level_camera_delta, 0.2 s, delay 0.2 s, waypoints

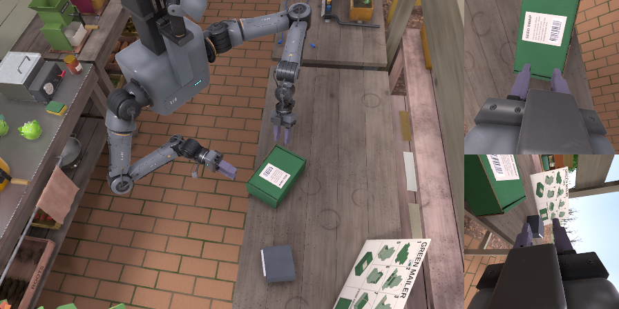R -110 1239 686, 84 17 -51, 14 -98 -10, 40. L 101 1218 828, -6 88 -48, -78 26 57, 40. Base. Camera 1408, -8 85 53, 100 9 0

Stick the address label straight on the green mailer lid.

done
